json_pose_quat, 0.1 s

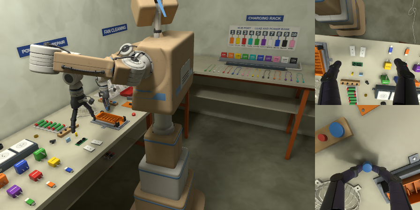R 485 -160 873, 0 0 -100, -80 60 0, 18, tips 0 -18 145, 0 16 145. L 315 279 1048, 1 0 -100, 0 100 0, 126, tips 0 75 146, 0 -74 147. Base. Camera -355 992 1587, 33 -83 -46, -94 -35 -4
{"right": {"position": [0.485, -0.160, 0.873], "rotation": [0.001, 0.448, -0.894, 0.000], "gripper": 0.018, "thumb": [0.000, -0.018, 0.145], "index": [0.000, 0.016, 0.145]}, "left": {"position": [0.315, 0.279, 1.048], "rotation": [0.003, 0.001, 1.000, -0.002], "gripper": 0.126, "thumb": [0.000, 0.075, 0.146], "index": [0.000, -0.074, 0.147]}, "base": [0.000, 0.000, 0.000]}

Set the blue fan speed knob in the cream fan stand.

{"right": {"position": [0.485, -0.159, 0.892], "gripper": 0.003, "thumb": [0.000, -0.010, 0.143], "index": [0.000, 0.005, 0.142]}}
